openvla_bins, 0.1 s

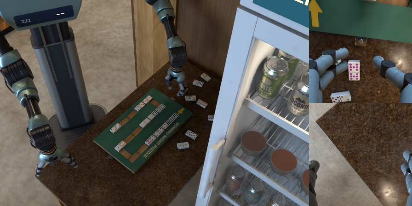R -392 263 1442, 0 63 78, 95 -25 20, 126, tips 0 -75 146, 12 74 147, -12 74 147. L 102 -66 1768, 0 63 78, -81 -46 37, 38, tips 0 28 145, 12 -27 147, -12 -27 147. Base. Camera 1398, 0 -63 -78

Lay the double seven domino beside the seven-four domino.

128 128 128 128 128 128 255 128 128 128 128 128 128 128 128 128 137 122 134 128 127 127 76 128 128 128 128 128 128 128 128 128 128 128 128
